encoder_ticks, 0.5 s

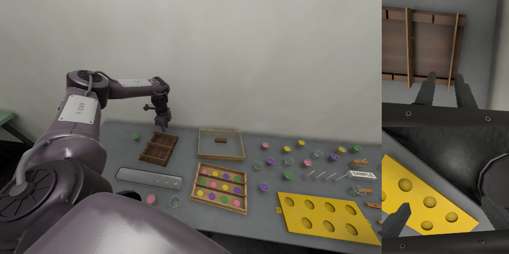R joints 97 75 -109 97 -78 0 43, 439 -424 1015, 0 0 -100, -93 36 0, 110. L joints 94 56 -123 65 -64 14 29, 518 478 958, -1 -1 -100, 96 29 -1, 28. Torso joints 853. Base. Head 32 46. Camera 124 43 1565, 58 37 -73, 54 -84 0
3156,2896,806,3152,1163,2050,2542,110,3123,2688,652,2793,1315,2210,2375,28,853,0,0,2048,2417,2575

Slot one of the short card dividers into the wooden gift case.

3156,2896,806,3153,1164,2050,2542,110,3119,2672,635,2733,1326,2240,2336,28,854,0,0,2048,2417,2575
